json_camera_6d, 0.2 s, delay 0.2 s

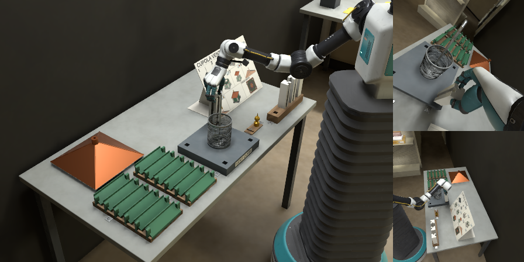R 84 -151 1991, -3 80 60, -62 46 -64, 33, tips 15 22 124, 25 70 125, 6 70 125, -10 43 56, -22 41 51. Base. Camera 1222, 1 -81 -58
{"arm": {"position": [0.084, -0.151, 1.991], "rotation": [0.787, 0.389, -0.479, -0.617, 0.460, -0.639], "gripper": 0.033, "thumb": [0.015, 0.022, 0.124], "index": [0.025, 0.070, 0.125], "middle": [0.006, 0.070, 0.125], "ring": [-0.010, 0.043, 0.056], "little": [-0.022, 0.041, 0.051]}, "base": [0.000, 0.000, 0.000]}

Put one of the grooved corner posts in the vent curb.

{"arm": {"position": [0.084, -0.138, 2.000], "rotation": [0.787, 0.389, -0.480, -0.617, 0.460, -0.639], "gripper": 0.018, "thumb": [0.018, 0.042, 0.119], "index": [0.024, 0.061, 0.123], "middle": [0.006, 0.058, 0.121], "ring": [-0.010, 0.042, 0.056], "little": [-0.021, 0.041, 0.052]}, "base": [0.000, 0.000, 0.000]}
